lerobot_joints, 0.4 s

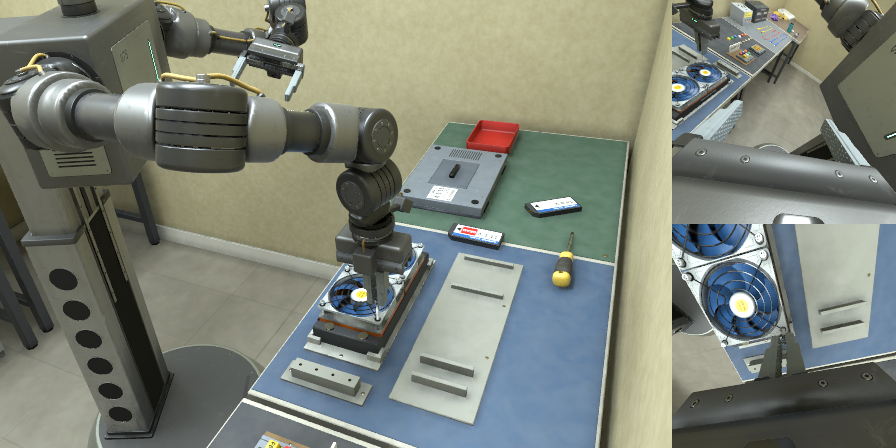R joints 101 40 -119 89 -68 8 -107, 566 -357 117, 2 0 -100, 91 -42 2, 8. L joints 58 40 -34 133 -64 27 -84, 350 71 336, -28 -88 -38, -95 20 24, 110. Torso joints 756. Base. Camera 553 -1069 717, -5 84 -54, 100 2 -7
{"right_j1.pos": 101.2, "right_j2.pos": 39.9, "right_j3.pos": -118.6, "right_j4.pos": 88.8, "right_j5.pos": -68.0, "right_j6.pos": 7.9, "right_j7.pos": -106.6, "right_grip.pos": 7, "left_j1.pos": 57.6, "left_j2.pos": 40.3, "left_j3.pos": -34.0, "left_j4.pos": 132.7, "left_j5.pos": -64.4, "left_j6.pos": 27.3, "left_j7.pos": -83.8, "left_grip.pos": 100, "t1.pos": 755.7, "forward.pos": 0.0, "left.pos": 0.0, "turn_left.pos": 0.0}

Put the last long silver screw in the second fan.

{"right_j1.pos": 99.9, "right_j2.pos": 39.8, "right_j3.pos": -118.7, "right_j4.pos": 88.2, "right_j5.pos": -66.9, "right_j6.pos": 7.2, "right_j7.pos": -106.9, "right_grip.pos": 0, "left_j1.pos": 57.6, "left_j2.pos": 40.3, "left_j3.pos": -34.0, "left_j4.pos": 132.8, "left_j5.pos": -64.4, "left_j6.pos": 27.2, "left_j7.pos": -83.8, "left_grip.pos": 100, "t1.pos": 755.7, "forward.pos": 0.0, "left.pos": 0.0, "turn_left.pos": 0.0}
